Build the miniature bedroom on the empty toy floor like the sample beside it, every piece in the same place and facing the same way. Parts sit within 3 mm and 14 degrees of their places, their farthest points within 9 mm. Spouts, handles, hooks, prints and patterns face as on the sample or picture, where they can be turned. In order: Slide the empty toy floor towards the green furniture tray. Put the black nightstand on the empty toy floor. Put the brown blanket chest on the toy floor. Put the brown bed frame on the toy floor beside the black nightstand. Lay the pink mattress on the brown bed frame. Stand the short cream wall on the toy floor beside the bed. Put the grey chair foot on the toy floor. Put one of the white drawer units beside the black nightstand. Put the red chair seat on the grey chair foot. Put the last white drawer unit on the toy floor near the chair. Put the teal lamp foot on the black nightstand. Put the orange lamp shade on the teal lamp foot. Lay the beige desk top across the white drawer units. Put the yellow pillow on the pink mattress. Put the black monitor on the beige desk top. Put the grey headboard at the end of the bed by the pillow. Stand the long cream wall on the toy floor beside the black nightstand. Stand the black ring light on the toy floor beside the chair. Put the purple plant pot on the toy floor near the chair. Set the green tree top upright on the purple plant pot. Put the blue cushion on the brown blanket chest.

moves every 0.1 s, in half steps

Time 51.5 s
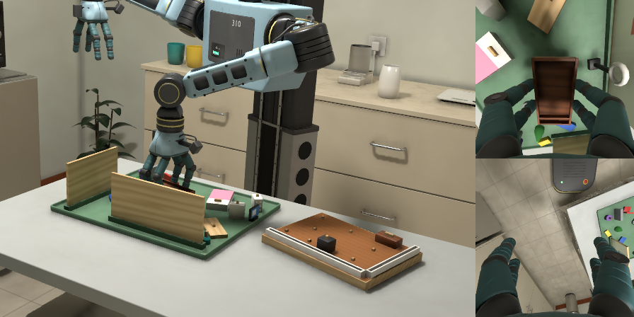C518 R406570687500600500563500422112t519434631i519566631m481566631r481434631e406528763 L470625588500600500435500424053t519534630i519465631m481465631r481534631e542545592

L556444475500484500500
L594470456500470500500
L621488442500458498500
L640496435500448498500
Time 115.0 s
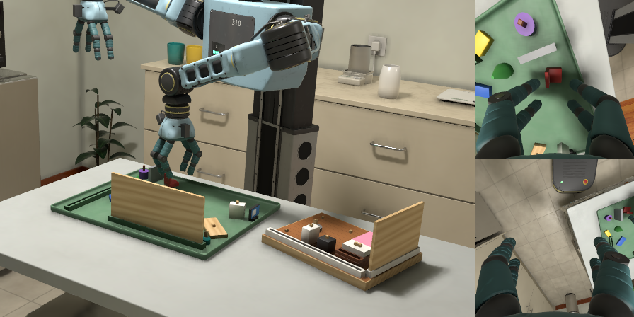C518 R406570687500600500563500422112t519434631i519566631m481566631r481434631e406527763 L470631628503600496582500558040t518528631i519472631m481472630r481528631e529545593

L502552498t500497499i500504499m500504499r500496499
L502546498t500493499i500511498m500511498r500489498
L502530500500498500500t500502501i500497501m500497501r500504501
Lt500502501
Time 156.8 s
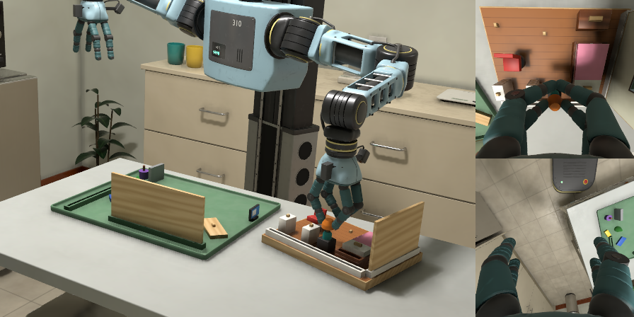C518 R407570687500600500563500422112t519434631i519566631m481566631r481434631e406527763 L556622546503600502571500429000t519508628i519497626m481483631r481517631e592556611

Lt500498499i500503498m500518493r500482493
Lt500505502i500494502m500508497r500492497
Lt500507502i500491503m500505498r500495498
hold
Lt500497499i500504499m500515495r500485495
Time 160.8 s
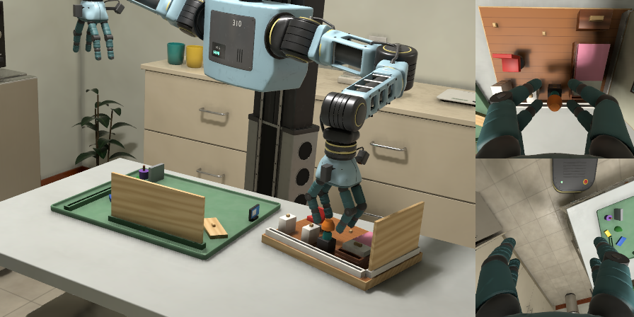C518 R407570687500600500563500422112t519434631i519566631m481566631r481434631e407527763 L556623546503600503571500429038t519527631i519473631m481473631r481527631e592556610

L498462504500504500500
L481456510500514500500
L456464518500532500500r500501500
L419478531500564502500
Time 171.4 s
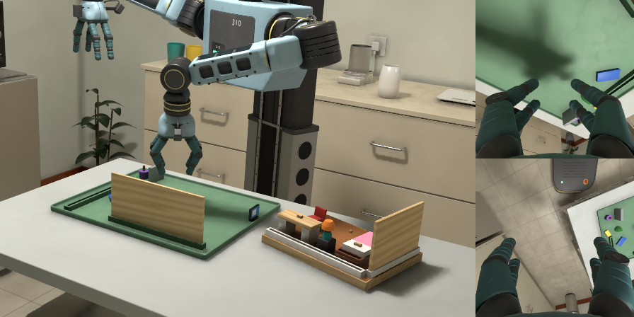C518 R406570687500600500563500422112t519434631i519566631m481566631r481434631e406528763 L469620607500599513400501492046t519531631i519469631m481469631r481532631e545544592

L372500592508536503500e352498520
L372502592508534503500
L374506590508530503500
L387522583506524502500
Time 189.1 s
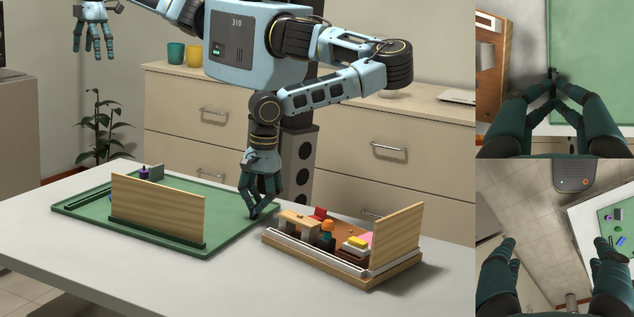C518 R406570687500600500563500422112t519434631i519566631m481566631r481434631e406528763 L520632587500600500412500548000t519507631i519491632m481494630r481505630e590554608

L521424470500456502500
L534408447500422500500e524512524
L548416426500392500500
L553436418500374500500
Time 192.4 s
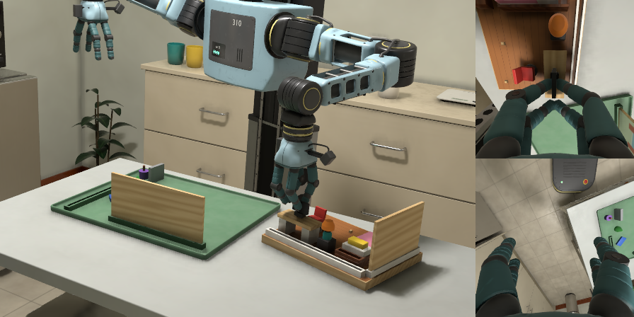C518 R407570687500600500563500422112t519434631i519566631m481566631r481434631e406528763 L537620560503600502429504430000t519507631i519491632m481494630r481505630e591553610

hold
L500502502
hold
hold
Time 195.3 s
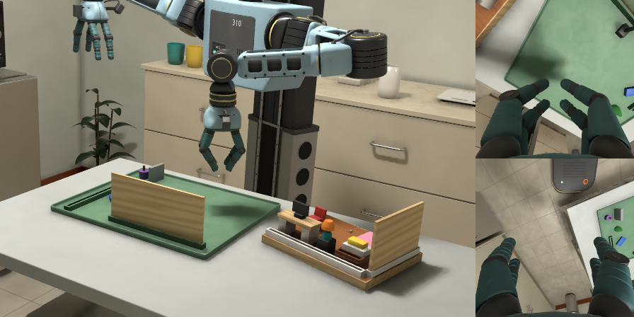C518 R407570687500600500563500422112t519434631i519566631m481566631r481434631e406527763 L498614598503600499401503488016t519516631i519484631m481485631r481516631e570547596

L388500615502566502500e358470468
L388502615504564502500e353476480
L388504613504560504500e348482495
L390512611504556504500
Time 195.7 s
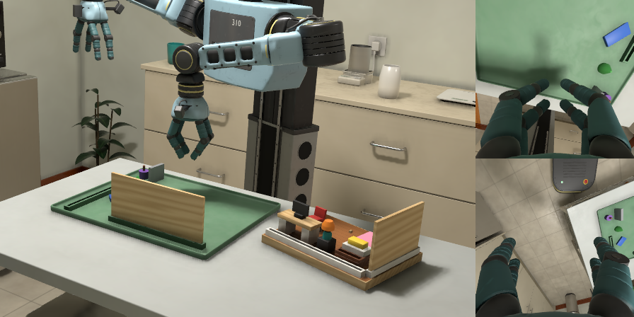C518 R406570687500600500563500422112t519434631i519566631m481566631r481434631e406527763 L479614616503600499404503526016t519516631i519484631m481485631r481516631e545542592

L397528608502550504500
L406544599502542504500
L432552571502530504500
L458548543502518502500
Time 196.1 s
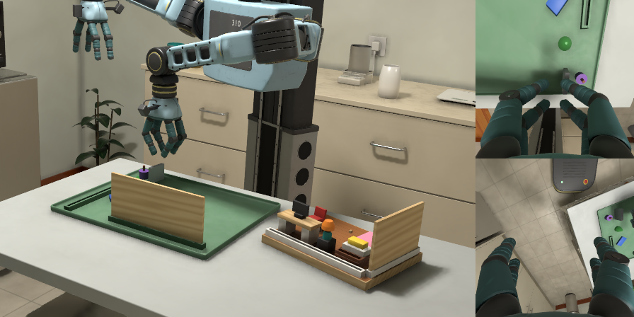C518 R406570687500600500563500422112t519434631i519566631m481566631r481434631e406528763 L460620635502600499416502554016t519516631i519484631m481485631r481516631e522544596

L482534521
L495520508
L500508504
hold
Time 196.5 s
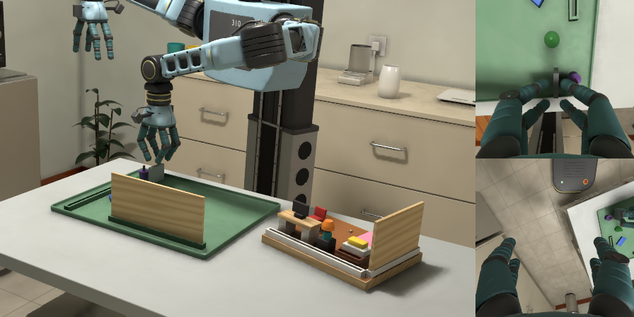C518 R406570687500600500563500422112t519434631i519566631m481566631r481434631e407528763 L458625637501600500418501557016t519516631i519484631m481485631r481516631e518547597

hold
hold
L502500500
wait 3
L502500498
hold
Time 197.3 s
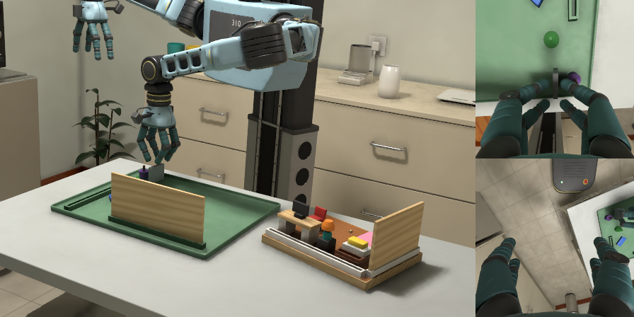C518 R406570687500600500563500422112t519434631i519566631m481566631r481434631e406528763 L458625637501600500418501557016t519516631i519484631m481485631r481516631e518547597

hold
hold
L500514498500500502500t500501500i500499500m500498500r500501500
L498526498502500504500
L498536498
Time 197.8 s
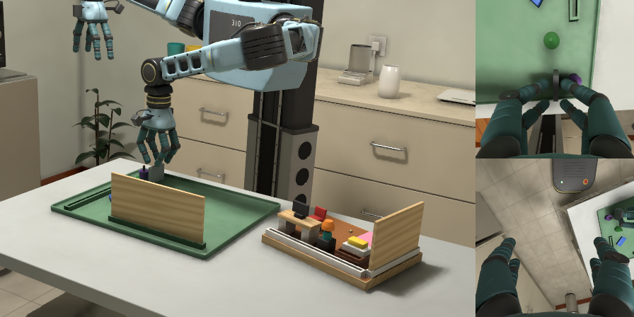C518 R406570687500600500563500422112t519434631i519566631m481566631r481434631e406528763 L457627637500600500418500557017t519517631i519484631m481484631r481517632e518548597

L500532500
L502522500
hold
hold
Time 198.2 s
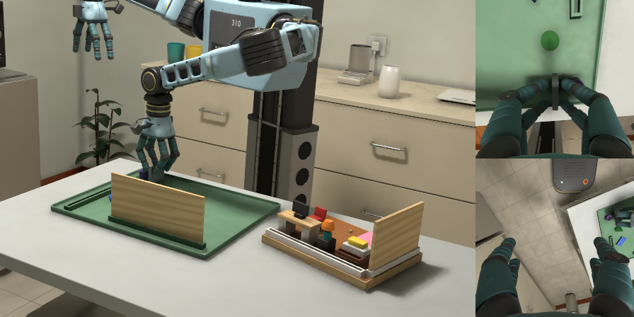C518 R406570687500600500563500422112t519434631i519566631m481566631r481434631e406528763 L457632637499600500418499557018t519517631i519483631m481483631r481517632e518550597

hold
Lt500495500i500505500m500506500r500494500
hold
Lt500494500i500505500r500494500
Lt500494500i500505500m500506500r500494500
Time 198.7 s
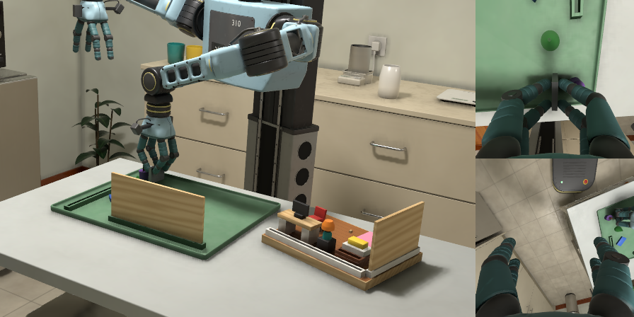C518 R406570687500600500563500422112t519434631i519566631m481566631r481434631e407528763 L457632637499600500418499557009t519512631i519487631m481488631r481512632e518550597

Lt500494500i500505500m500506500r500494500
Lt500497499i500505498m500505498r500495498
Lt500493496i500513494m500513494r500487494
Lt500488493i500521489m500520489r500480489
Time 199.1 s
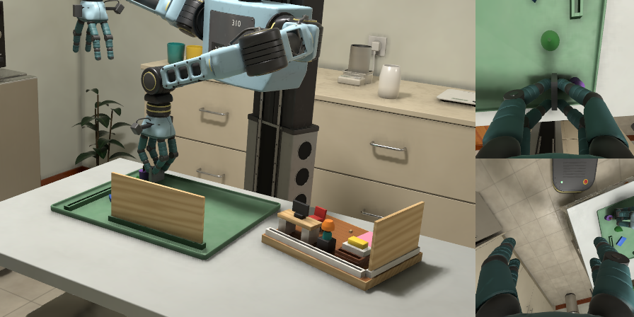C518 R406570687500600500563500422112t519434631i519566631m481566631r481434631e406528763 L457632637499600500418499557005t519510632i519489631m481489632r481510632e518550597

Lt500487493i500521489m500521488r500479488
hold
L502494500m500520489
L502476500
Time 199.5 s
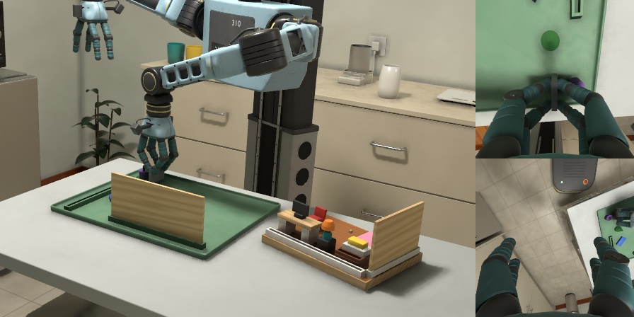C518 R406570687500600500563500422112t519434631i519566631m481566631r481434631e406528763 L457632637499600500418499557003t519509631i519490631m481490631r481509631e518550597

L506456495500498500500
L524428480500492500500e535458489
L543408459500486500500e568452480
L566402435500480500500
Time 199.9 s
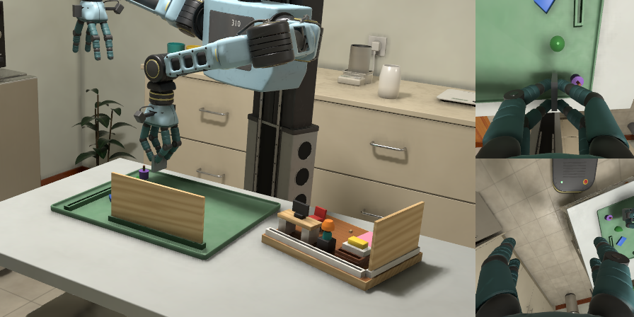C518 R406570687500600500563500422112t519434631i519566631m481566631r481434631e406528763 L460622634499600500416499554003t519509630i519490631m481490631r481509631e523544595

L583410419500476498500
L596428406500470498500
L603442398500466498500
L605456394500462498500
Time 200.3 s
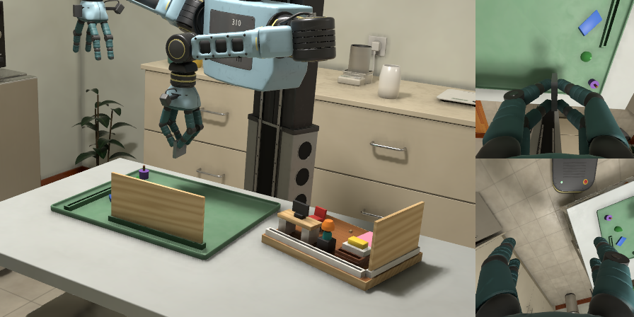C518 R406570687500600500563500422112t519434631i519566631m481566631r481434631e406527763 L475608619498600500408498539003t519509630i519490631m481490631r481509631e546541592

L607466394500460498500
L609476393500458498500
L611484393500456498500
L611490391498454496500
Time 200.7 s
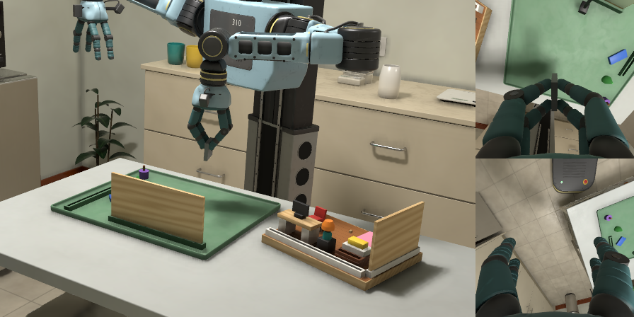C518 R406570687500600500563500422112t519434631i519566631m481566631r481434631e406527763 L490603603498600501402498519003t519509630i519490631m481490631r481509631e570546597

L612496389498452496500
L612500389498450496500
L611500391500450498500
L611500391498452498500e551524540
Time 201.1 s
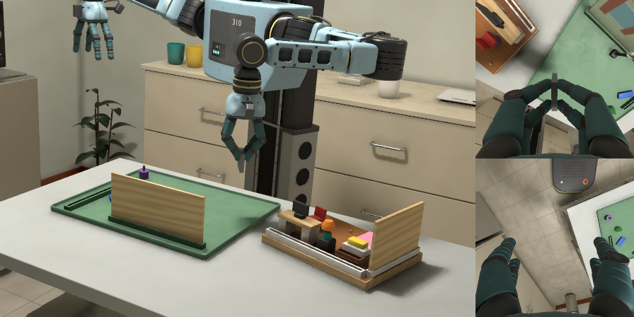C518 R407570687500600500563500422112t519434631i519566631m481566631r481434631e406527763 L509603584499600501400499491003t519509630i519490631m481490631r481509631e585550604

L611500391498452498500e539522533
L611500391498454498500e524520522
L609500391498454498500
L612502389498456498500
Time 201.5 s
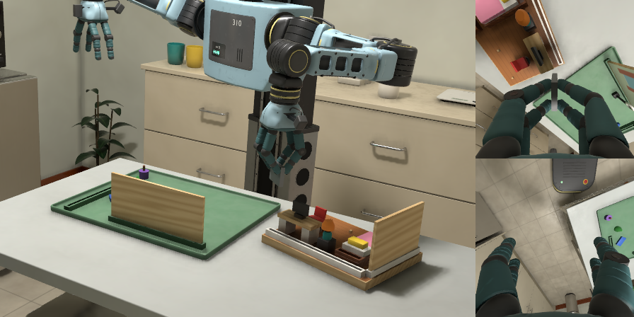C518 R407570687500600500563500422112t519434631i519566631m481566631r481434631e406527763 L530603563499600501408499461003t519509630i519490631m481490631r481509631e591554609

L611502391498458498500
L611502391498460498500
L609506393498462498500
L605524396498466498500
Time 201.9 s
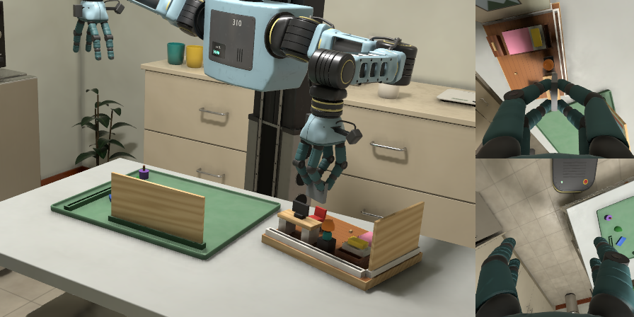C518 R407570687500600500563500422112t519434631i519566631m481566631r481434631e406527763 L548603544499600502420500441003t519509630i519490631m481490631r481509631e590553608

L596544406498472498500
L572568430496480498500
L546582458
L522578482496494498500
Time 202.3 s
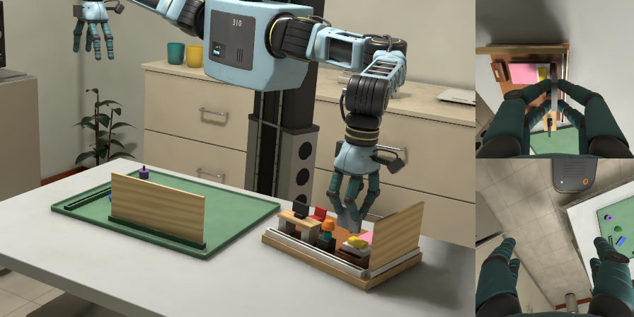C518 R407570687500600500563500422112t519434631i519566631m481566631r481434631e406527763 L561612531498600502428500431003t519509630i519490631m481490631r481509631e583551603

L508564495
L502540500
L502520502
L502506502
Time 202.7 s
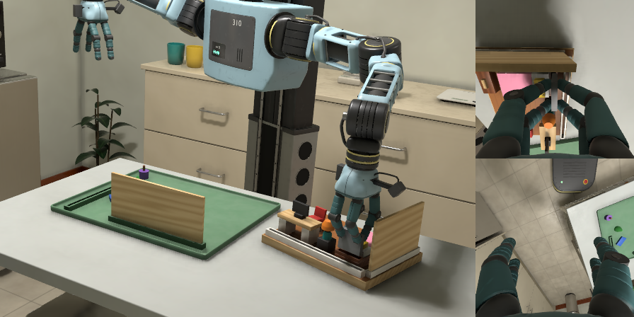C518 R407570687500600500563500422112t519434631i519566631m481566631r481434631e406527763 L562622530499600501429500429003t519509630i519490631m481490631r481509631e581551602

hold
hold
L500498504
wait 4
L500496504
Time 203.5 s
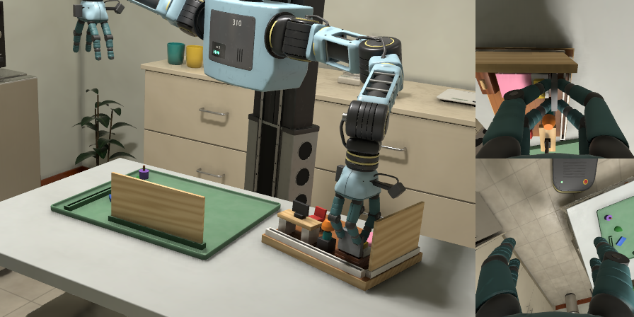C518 R407570687500600500563500422112t519434631i519566631m481566631r481434631e406527763 L562623530499600500429500429003t519509630i519490631m481490631r481509631e582552602

L500496506
hold
L500496504
hold
hold
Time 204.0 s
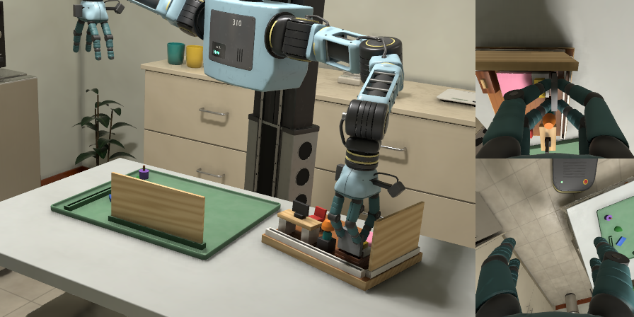C518 R407570687500600500563500422112t519434631i519566631m481566631r481434631e406527763 L562622530499600500429500429003t519509630i519490631m481490631r481509631e582552602

L502498504
hold
L504500504
L502504504t500489495i500521489
L502506504
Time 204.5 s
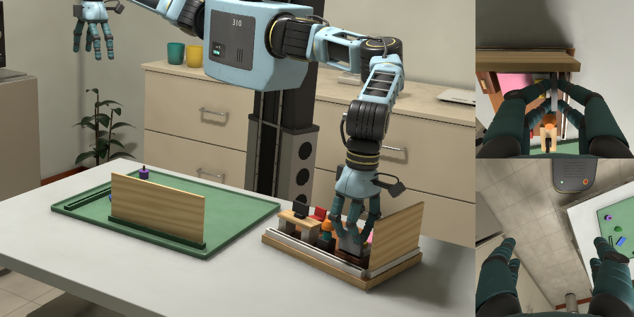C518 R407570687500600500563500422112t519434631i519566631m481566631r481434631e406527763 L562623530499600500429500429003t519509630i519490631m481490631r481509631e582552603

L500506504
L500506502
L500506502
hold
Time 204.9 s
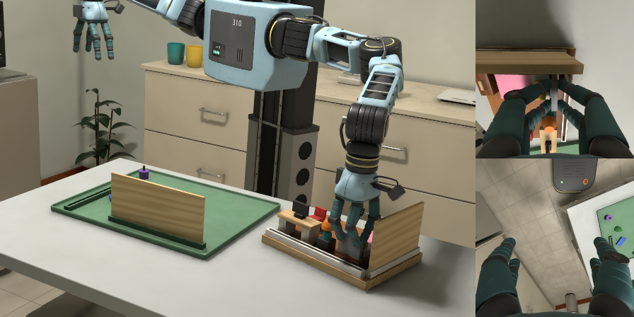C518 R407570687500600500563500422112t519434631i519566631m481566631r481434631e406527763 L562624530499600501429500429003t519509631i519490631m481490631r481509631e582552602

hold
hold
L500504502
L500506502
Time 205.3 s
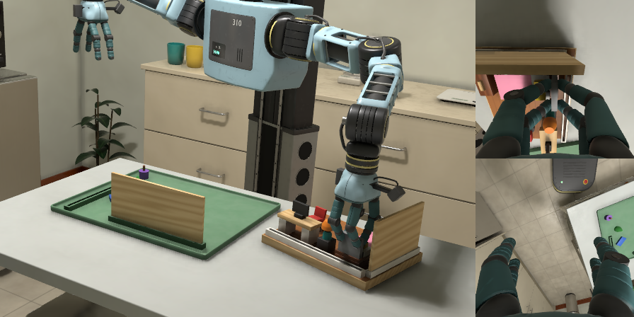C518 R407570687500600500563500422112t519434631i519566631m481566631r481434631e406527763 L562625530499600500429500429003t519509631i519490631m481490631r481509631e582552602

hold
hold
hold
L500508502
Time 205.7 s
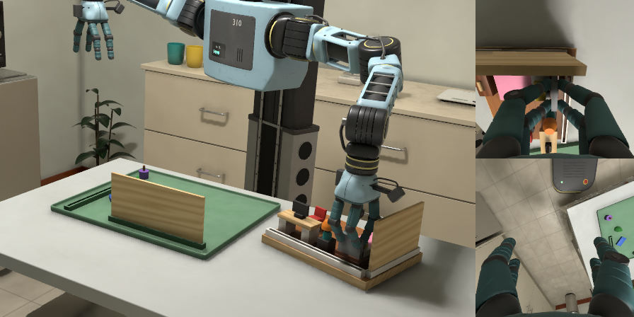C518 R407570687500600500563500422112t519434631i519566631m481566631r481434631e406527763 L562625530499600500429500429003t519509631i519490631m481490631r481509631e581552602

L500512502
L500512502
hold
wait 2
L502502502t500494497i500510495m500511495r500490495
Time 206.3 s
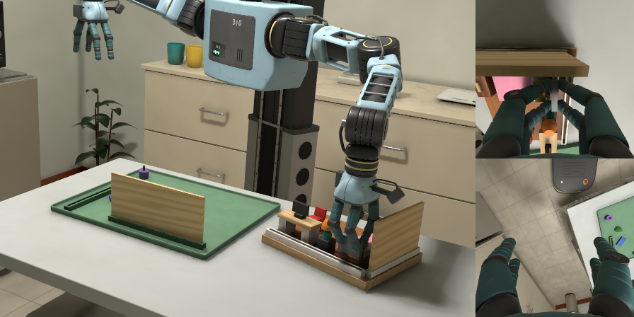C518 R406570688500600500563500422112t519434631i519566631m481566631r481434631e406527763 L562626530499600500429500429003t519509631i519490631m481490631r481509631e581552602

L502498502t500501500i500501500m500501500r500500501
Lt500502500i500498500m500498500r500502500
Lt500504500i500496500m500496500r500504500
hold
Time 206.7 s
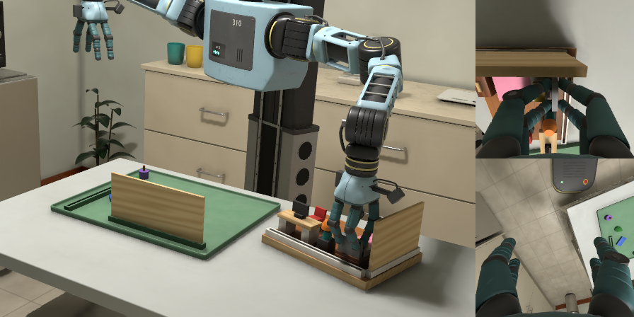C518 R406570687500600500563500422112t519434631i519566631m481566631r481434631e406527763 L562626530499600500429500430008t519512631i519488631m481488631r481512631e581552602

Li500497500m500497500
Li500497500m500497500
Li500497501m500496501
Li500496501
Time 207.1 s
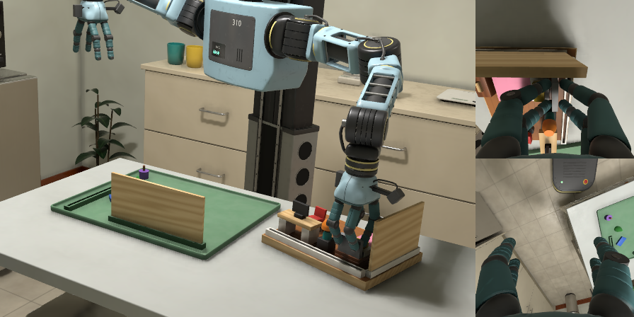C518 R407570687500600500563500422112t519434631i519566631m481566631r481434631e406527763 L562626530499600500429500429011t519514631i519487630m481487630r481514631e581552602

Lm500496501
Li500496501m500496501
L500494504i500495501m500496501
L500478504m500496501
L494456505m500496501
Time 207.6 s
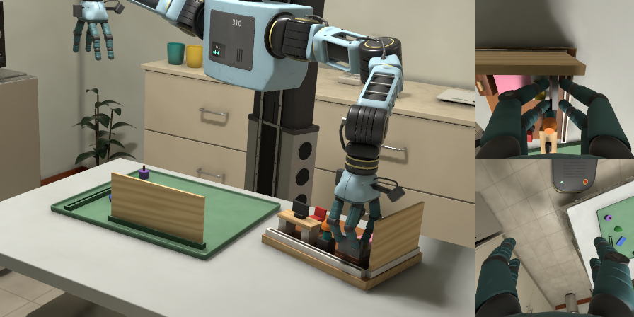C518 R407570687500600500563500422112t519434631i519566631m481566631r481434631e406527763 L562625530499600501429500429014t519514631i519485630m481485631r481514631e582552602

L467432513i500499501m500499501r500501500
L434416523500496500500i500501500m500501500
L401418532500494500500t500501500i500502500
L380430538500490500500
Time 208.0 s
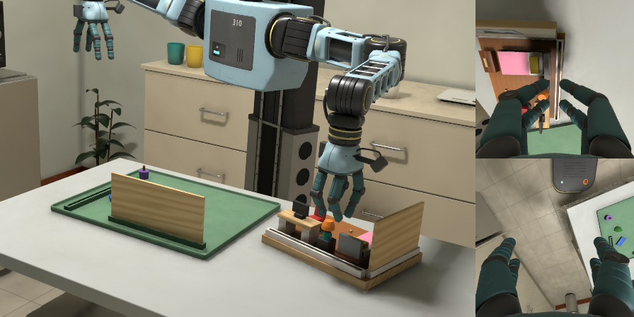C518 R407570687500600500563500422112t519434631i519566631m481566631r481434631e406527763 L551611534499600500431500428015t519515631i519484631m481484631r481515631e584551603

L366448543500490500500
L360464545500488500500
Re500500498 L356478546502488500500e446478469
L354488546502486500500
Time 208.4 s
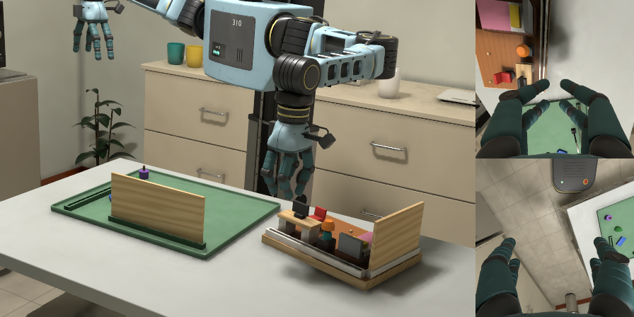C518 R407570687500600500563500422112t519434631i519566631m481566631r481434631e406527763 L527606541500600500436500423015t519515631i519485631m481484631r481515631e578549600

L354492546500486500500
L356496546500486500500
L356498548500486500500
L356500546502486502500
